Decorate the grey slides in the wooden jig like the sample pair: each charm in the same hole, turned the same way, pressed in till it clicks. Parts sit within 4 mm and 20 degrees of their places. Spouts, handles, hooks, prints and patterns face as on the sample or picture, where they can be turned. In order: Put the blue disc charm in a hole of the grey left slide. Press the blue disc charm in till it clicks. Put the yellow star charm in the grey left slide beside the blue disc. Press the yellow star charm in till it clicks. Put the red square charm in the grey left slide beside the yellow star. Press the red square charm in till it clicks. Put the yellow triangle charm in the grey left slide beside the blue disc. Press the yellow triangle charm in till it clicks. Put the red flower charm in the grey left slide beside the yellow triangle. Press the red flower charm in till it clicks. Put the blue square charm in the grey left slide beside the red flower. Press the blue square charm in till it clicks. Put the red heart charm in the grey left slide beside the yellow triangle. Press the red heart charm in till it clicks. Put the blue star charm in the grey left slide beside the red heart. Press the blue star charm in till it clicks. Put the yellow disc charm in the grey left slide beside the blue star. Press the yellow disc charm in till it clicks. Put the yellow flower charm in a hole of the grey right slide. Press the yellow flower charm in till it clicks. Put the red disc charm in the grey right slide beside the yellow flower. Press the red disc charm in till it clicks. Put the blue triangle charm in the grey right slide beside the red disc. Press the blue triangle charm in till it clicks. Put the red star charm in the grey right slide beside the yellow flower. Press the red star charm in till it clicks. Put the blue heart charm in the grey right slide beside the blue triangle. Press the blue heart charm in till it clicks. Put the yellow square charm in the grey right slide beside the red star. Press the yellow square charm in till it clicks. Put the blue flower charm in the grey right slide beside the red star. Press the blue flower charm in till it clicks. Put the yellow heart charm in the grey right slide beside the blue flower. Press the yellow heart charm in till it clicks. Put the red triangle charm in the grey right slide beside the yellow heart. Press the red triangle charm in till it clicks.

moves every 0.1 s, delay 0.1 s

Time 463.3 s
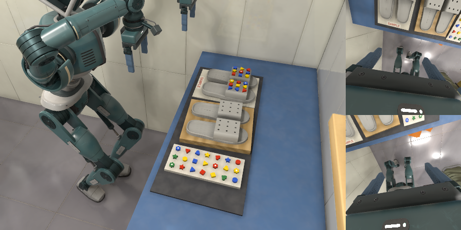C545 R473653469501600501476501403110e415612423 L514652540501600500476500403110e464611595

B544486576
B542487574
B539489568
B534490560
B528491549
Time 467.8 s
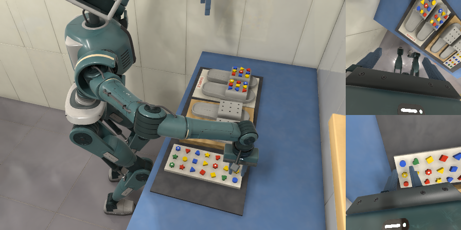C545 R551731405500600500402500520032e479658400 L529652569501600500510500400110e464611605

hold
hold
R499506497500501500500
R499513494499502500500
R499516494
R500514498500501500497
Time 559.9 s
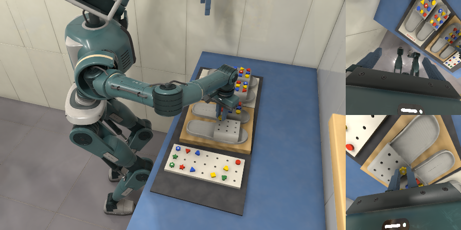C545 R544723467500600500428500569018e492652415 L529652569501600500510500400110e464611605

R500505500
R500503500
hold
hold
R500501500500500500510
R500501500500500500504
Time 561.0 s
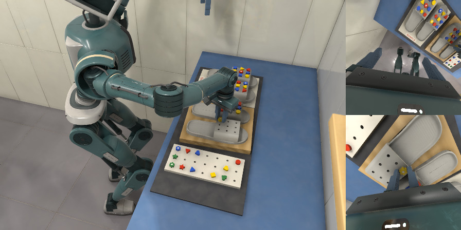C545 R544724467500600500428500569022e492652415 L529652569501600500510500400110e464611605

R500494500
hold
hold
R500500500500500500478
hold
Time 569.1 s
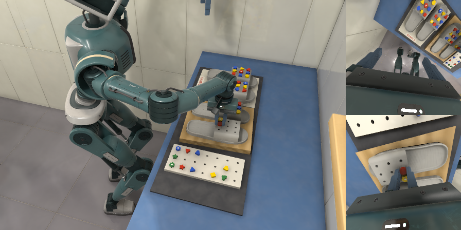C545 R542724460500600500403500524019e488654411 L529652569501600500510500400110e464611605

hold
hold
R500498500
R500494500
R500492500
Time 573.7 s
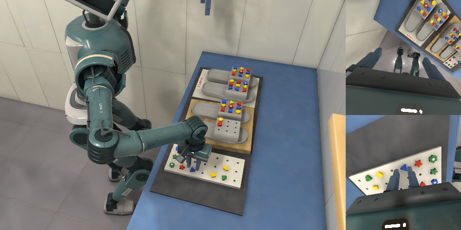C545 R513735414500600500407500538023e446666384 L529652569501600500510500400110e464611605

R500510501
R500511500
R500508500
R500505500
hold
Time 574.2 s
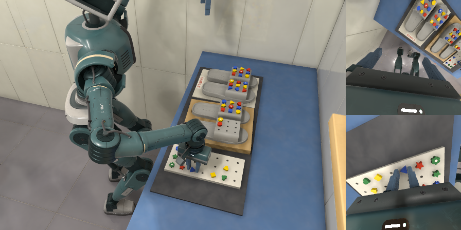C545 R513739414500600500408500539023e447666384 L529652569501600500510500400110e464611605

R500501500
R500501500500501500495
hold
R500500500500500500495
hold
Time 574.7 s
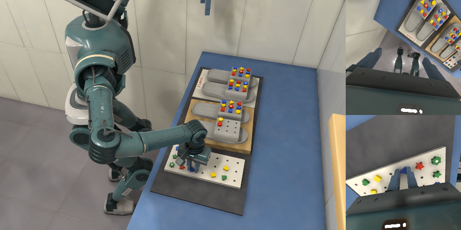C545 R513740414500600500408500539018e447666384 L529652569501600500510500400110e464611605

R500499500500500500495
R500492500
R502484502
R508476511500498500500
R515473521500497500500
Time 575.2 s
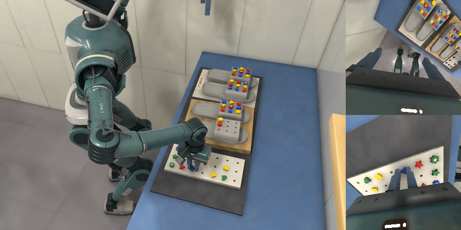C545 R514735415500600500408500539017e448665385 L529652569501600500510500400110e464611605

R521473530500496500500
R525476534499496501500e537481513
R527478538500496500500e540480517
R528480539500496500500e539480520
R528483539500495500500
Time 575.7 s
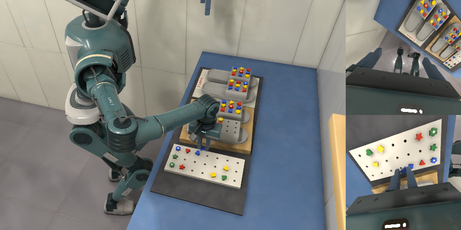C545 R526722432500600500405500532017e466657392 L529652569501600500510500400110e464611605

R529485540500495500500
R527490538500496500500
R524495534500497500500
R517502523501497499500
R509507512
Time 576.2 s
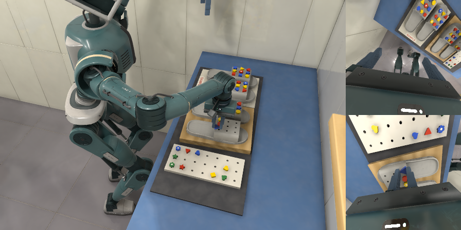C545 R540716452499600500403499525017e483652405 L529652569501600500510500400110e464611605

R504506505
hold
hold
hold
R499507499
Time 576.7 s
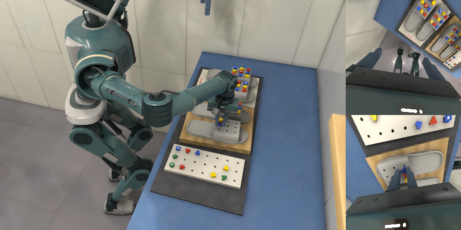C545 R541718454500600500403500524017e484652406 L529652569501600500510500400110e464611605

R499513499
R499514499
R500510500
R500507500
R500505500
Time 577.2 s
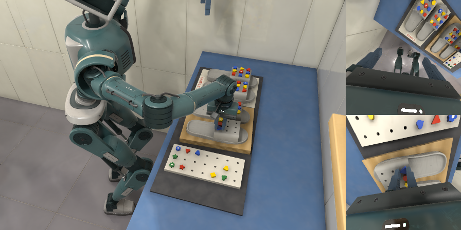C545 R541724454500600500403500524017e485655406 L529652569501600500510500400110e464611605

hold
hold
R500501500500500500510
R500501500500500500504
hold
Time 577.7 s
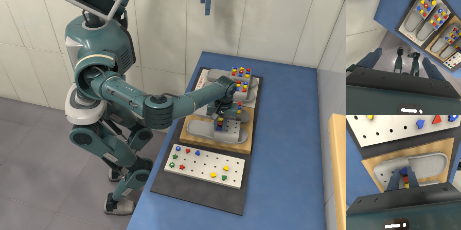C545 R541725454500600500403500524024e485655406 L529652569501600500510500400110e464611605

R500496500
R500493500
R500493500
R499496500
hold
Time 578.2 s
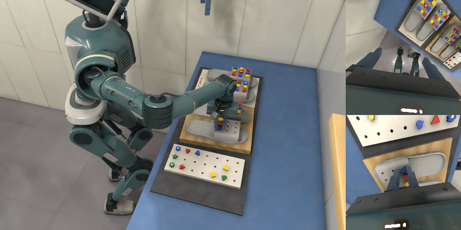C545 R541722454500600500403500524021e484654406 L529652569501600500510500400110e464611605

hold
R500500500500500500479
hold
hold
hold
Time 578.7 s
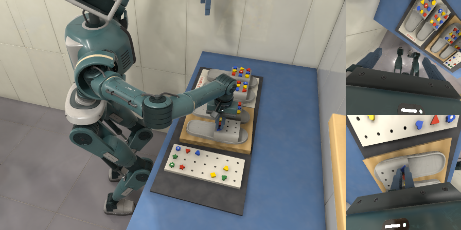C545 R541722454500600500403500524000e484654406 L529652569501600500510500400110e464611605

hold
R499503500e501496502
R499507500e502499502
R500509501
R500510500
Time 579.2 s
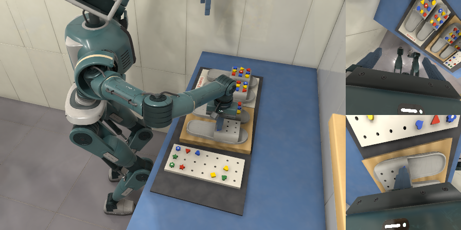C545 R541723454501600500403501524000e484654406 L529652569501600500510500400110e464611605

R499514500
R499518500
R499521500
R499523500
hold
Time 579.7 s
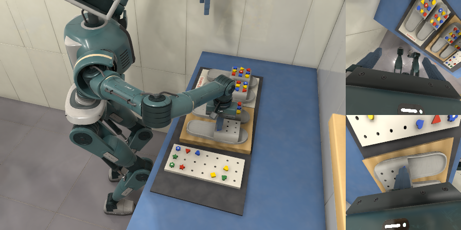C545 R541724454502600500403502524000e484654406 L528652570501600500510500400110e464611605

hold
R499513500
R498503499500499502500
R491494492
R481486482500500501525
R470490471501498500500
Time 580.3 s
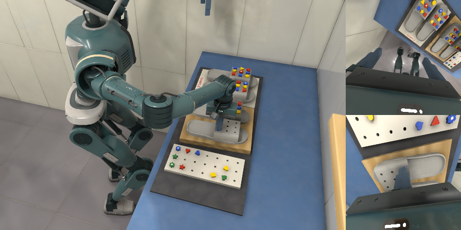C545 R538722451500600500403500524000e481654403 L529653570501600500510500400110e464611605

R463503465501496500500
R460513462500494500500
R459515461500493500500
R460517462500493500500
R461519463500493500500
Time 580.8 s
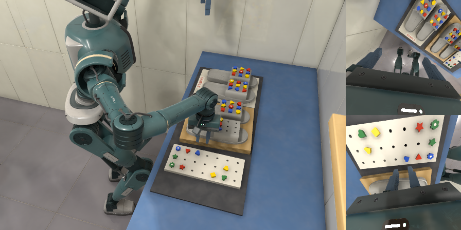C545 R519725432500600500401500515025e456662387 L529652569501600500510500400110e464611605

R465519467500493501500
R471517472500494501500
R481514481499496500500
R489512490499497500500
R496507496
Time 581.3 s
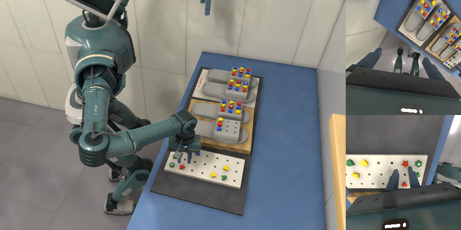C545 R504734418500600500400500505025e438668383 L529652569501600500510500400110e464611605

R499503499
hold
hold
R500505500500501500500
R500510500
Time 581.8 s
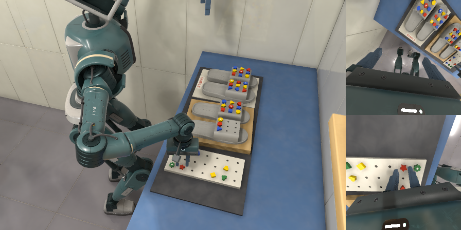C545 R503736417500600500400500504025e438668383 L529652569501600500510500400110e464611605

R500511500500501500500
R500508501
R500505501
hold
hold
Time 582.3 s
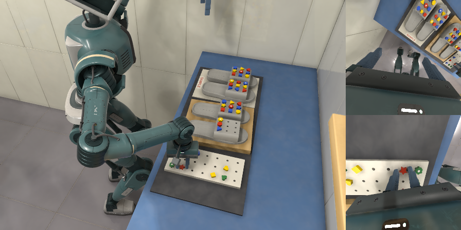C545 R503740418500600500400500505025e439668383 L529652569501600500510500400110e464611605

R500500500501500500495
hold
R500500500500500500495
hold
R500499500
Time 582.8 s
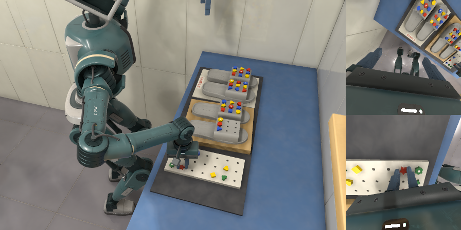C545 R503740418500600500400500505020e439668383 L529652569501600500510500400110e464611605

R500493500500500500495
R501484501
R508475507500501500500
R516470514500502500500
R524471522500503501500
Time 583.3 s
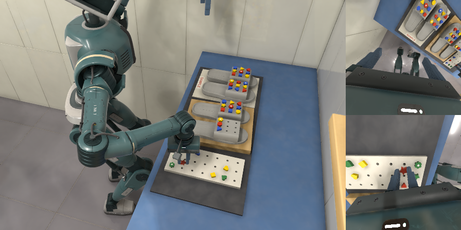C545 R506730420500600500400500506019e442667383 L529652569501600500510500400110e464611605

R530476528500504501500e542482510
R533481532500504500500e546478514
R535483533500504499500
R534486533500504500500
R535489533500504500500
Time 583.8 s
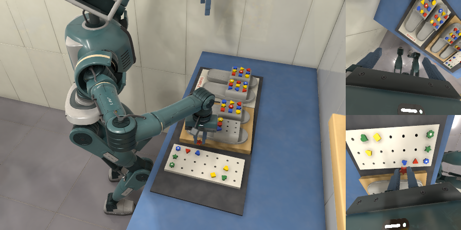C545 R523720437499600500401499513019e465657391 L529652569501600500510500400110e464611605

R535491534500504499500
R536492534500504499500
R536493534500503500500e538488533
R536495534500503500500e535489535
R534499532500503499500
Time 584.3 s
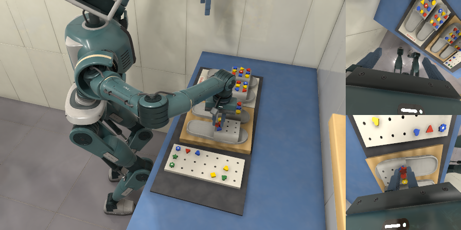C545 R542716455499600500402499520019e485650408 L529652569501600500510500400110e464611605

R530503529500503499500
R521506520500503499500
R512508511
R505506504
hold
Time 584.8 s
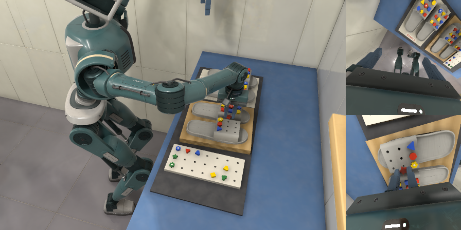C545 R552718464500600500403500524019e494651418 L529652569501600500510500400110e464611605

R500500500500500500500
hold
R500501500
R500507500
R500513500
R500513500
R500510500
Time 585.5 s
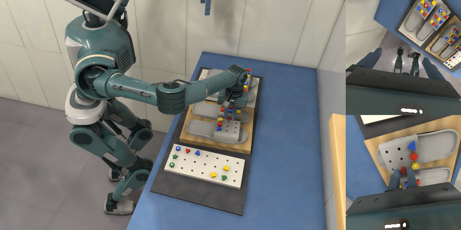C545 R552722465500600500403500524019e494653419 L529652569501600500510500400110e464611605

R500507501
R500505500
R500503500
hold
hold
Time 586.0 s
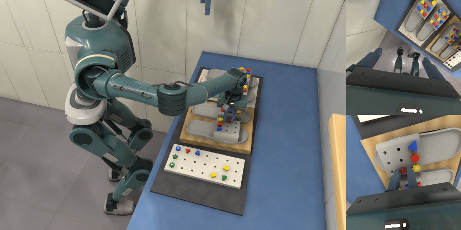C545 R552724465500600500403500524019e495654419 L529652569501600500510500400110e464611605

R500502500500500500510
R500502499500500500504
R500499499
R499494500
R499492500
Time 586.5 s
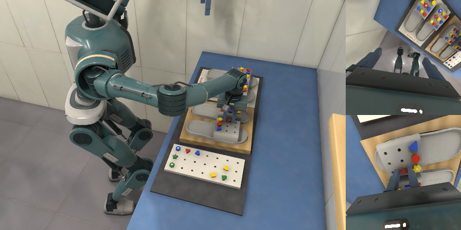C545 R552724465500600500403500524023e494654418 L529652569501600500510500400110e464611605

R500494500
R500497500
hold
R500500500500500500477
hold
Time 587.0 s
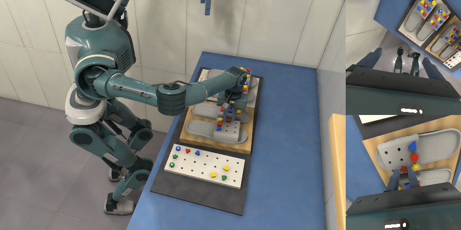C545 R552722465500600500403500524020e494653418 L529652569501600500510500400110e464611605

hold
hold
hold
hold
hold
R499503500
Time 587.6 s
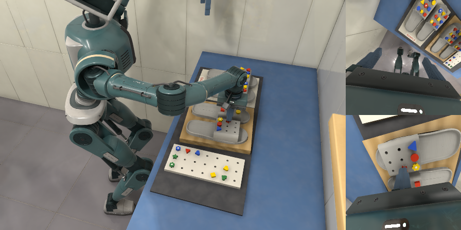C545 R552722465500600500403500524000e494653418 L529652569501600500510500400110e464611605

R499507500
R500510500
R500511500
R500515500500500501500
R500519500
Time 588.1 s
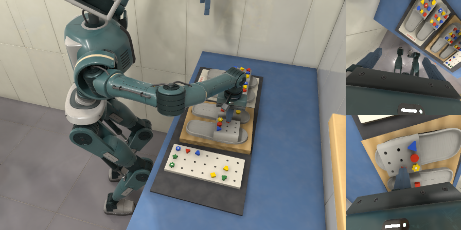C545 R552723465501600500403501524000e494654418 L528652569501600500510500400110e464611605

R500522500
R500524499
hold
hold
R500522500
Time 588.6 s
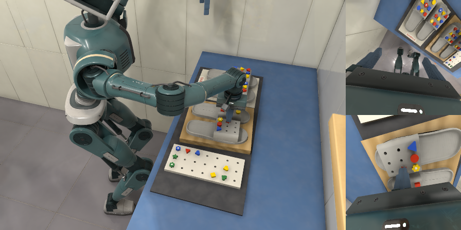C545 R551724465501600500403501524000e495654418 L528652570501600500510500400110e464611605

R500514500
R499504498
R491492492
R481482483500498500523
R471482474500488499500e473490469
R464493468500476500500e467497464
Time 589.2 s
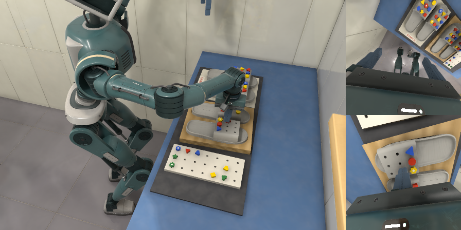C545 R546719460500600500402500521008e488652410 L529652569501600500510500400110e464611605

R461503465501465501500e463505463
R461508465501459501500e461510465
R462513466500457500500
R464519469500458500500
R471527475500460501500
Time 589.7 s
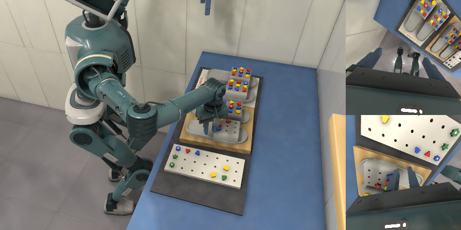C545 R527722442501600500410501456023e468657393 L529652569501600500510500400110e464611605

R479531481500465501500
R489527490500474500500
R495519496500483500500
R499510499500491500500
hold
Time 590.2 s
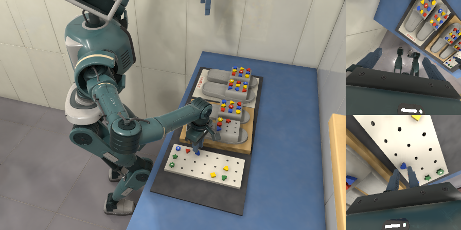C545 R519735435500600500442500419023e462662389 L529652569501600500510500400110e464611605

hold
hold
R500505501
R500510501
R500511500
R500508500
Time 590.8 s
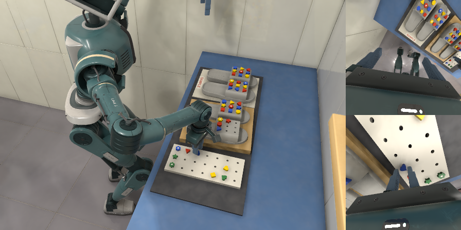C545 R519738435500600500443500418023e463663390 L529652569501600500510500400110e464611605

R500505500
R500503500
hold
hold
R500500500500500500495
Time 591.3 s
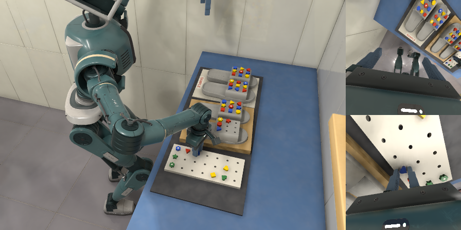C545 R519740435500600500442500418023e463663390 L529652569501600500510500400110e464611605

hold
hold
R501500500500500500495
hold
R500500500500500500495
